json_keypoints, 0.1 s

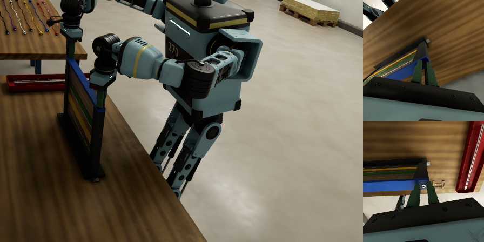R 499 -213 322, -1 0 -100, 18 -98 0, 18. L 498 221 321, 0 -1 -100, 68 74 0, 9. Base. Camera 889 1297 946, -49 -72 -49, -87 46 20
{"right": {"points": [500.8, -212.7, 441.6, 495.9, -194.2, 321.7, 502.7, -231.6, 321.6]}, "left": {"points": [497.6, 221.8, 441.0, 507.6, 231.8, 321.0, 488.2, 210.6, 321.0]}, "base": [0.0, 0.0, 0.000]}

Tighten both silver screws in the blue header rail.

{"right": {"points": [500.7, -212.2, 441.6, 487.8, -197.0, 321.8, 511.1, -227.0, 321.5]}, "left": {"points": [498.1, 222.3, 441.0, 507.2, 231.4, 321.0, 489.7, 212.3, 321.1]}, "base": [0.1, 0.0, 0.000]}
